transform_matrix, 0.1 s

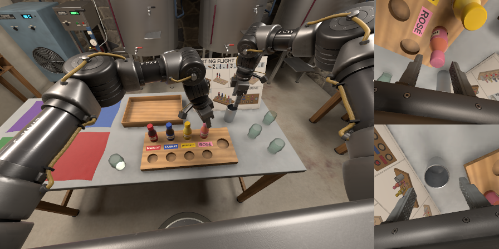R 640 -318 158, 0 0 -100, -97 26 0, 78. L 520 -140 148, 8 -28 -96, 96 26 0, 50. Base. Camera 126 -9 617, 63 -7 -77, -12 -99 0
right matrix: -0.259 -0.966 -0.003 0.640 -0.966 0.259 0.004 -0.318 -0.003 0.004 -1.000 0.158; gripper: 0.078
left matrix: -0.251 0.965 0.078 0.520 0.923 0.263 -0.281 -0.140 -0.292 0.002 -0.956 0.148; gripper: 0.050
base: 0.000 0.000 0.000

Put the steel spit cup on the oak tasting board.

right matrix: -0.260 -0.966 -0.003 0.639 -0.966 0.260 0.004 -0.318 -0.003 0.004 -1.000 0.135
left matrix: -0.247 0.966 0.077 0.517 0.924 0.259 -0.282 -0.130 -0.292 0.002 -0.956 0.178; gripper: 0.085
